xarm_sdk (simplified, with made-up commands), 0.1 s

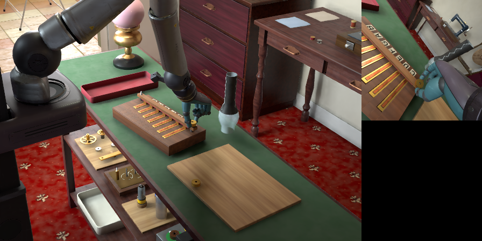R 546 4 82, 0 0 -100, 93 36 0, 13, tips 14 26 124, 15 66 125, 6 44 73, -10 41 65, -21 40 59. Base. Camera -311 -1161 940, 49 71 -51, 83 -56 2
arm.set_servo_cartesian([545.8, 4.2, 82.3, 179.9, 0.3, 110.9])
arm.set_gripper_position(119)
arm.move_thumb(14.3, 26.3, 124.2)
arm.move_index(15.0, 65.8, 125.1)
arm.move_middle(6.5, 43.6, 73.4)
arm.move_ring(-10.0, 40.9, 65.5)
arm.move_little(-21.0, 40.1, 59.2)
base.move(0.0, 0.0, 0.0)

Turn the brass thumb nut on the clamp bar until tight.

arm.set_servo_cartesian([545.7, 4.6, 82.5, 180.0, 0.3, 110.9])
arm.set_gripper_position(159)
arm.move_thumb(9.3, 23.3, 124.2)
arm.move_index(21.0, 68.8, 125.1)
arm.move_middle(6.4, 43.6, 73.4)
arm.move_ring(-10.1, 40.9, 64.8)
arm.move_little(-20.6, 40.1, 59.3)
base.move(-0.1, 0.1, 0.0)
